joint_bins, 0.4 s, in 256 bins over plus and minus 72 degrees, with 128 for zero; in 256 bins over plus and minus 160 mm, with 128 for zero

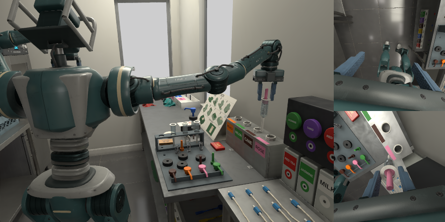R joints 125 86 -91 36 65 -112 -50, 239 -772 367, 1 2 -100, -7 -100 -2, 40. L joints 142 41 -102 112 134 -97 70, 322 144 487, 0 0 -100, 0 -100 0, 110. Torso joints 476. Base. Camera -707 -430 595, 96 9 -28, 8 -100 -5

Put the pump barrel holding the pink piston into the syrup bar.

129 122 129 114 123 131 121 87 128 128 128 128 128 128 128 255 128 128 128 128
